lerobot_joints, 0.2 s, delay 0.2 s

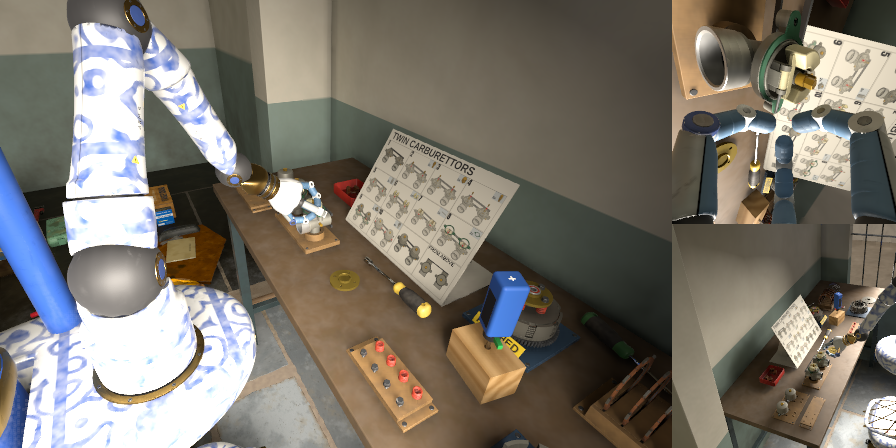R joints -71 27 -27 132 68 -29 -4, 489 241 955, 79 -2 -61, 57 -33 75, 18, tips 0 -17 133, 15 8 133, -14 8 133. Torso joints 537. Base. Camera 114 -470 1410, 44 73 -52, 86 -51 2
{"j1.pos": -71.2, "j2.pos": 26.8, "j3.pos": -27.1, "j4.pos": 131.6, "j5.pos": 67.8, "j6.pos": -29.3, "j7.pos": -3.9, "grip.pos": 12, "thumb_x.pos": 0.0, "thumb_y.pos": -17.2, "thumb_z.pos": 132.7, "index_x.pos": 14.8, "index_y.pos": 8.4, "index_z.pos": 133.0, "middle_x.pos": -14.0, "middle_y.pos": 8.2, "middle_z.pos": 132.8, "t1.pos": 536.5, "forward.pos": 0.0, "left.pos": 0.0, "turn_left.pos": 0.0}

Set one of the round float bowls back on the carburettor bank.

{"j1.pos": -72.1, "j2.pos": 27.4, "j3.pos": -27.6, "j4.pos": 128.8, "j5.pos": 71.7, "j6.pos": -27.4, "j7.pos": -9.3, "grip.pos": 12, "thumb_x.pos": 0.0, "thumb_y.pos": -16.8, "thumb_z.pos": 132.6, "index_x.pos": 14.9, "index_y.pos": 8.3, "index_z.pos": 132.7, "middle_x.pos": -13.2, "middle_y.pos": 7.8, "middle_z.pos": 132.8, "t1.pos": 536.5, "forward.pos": 0.0, "left.pos": 0.2, "turn_left.pos": 0.0}
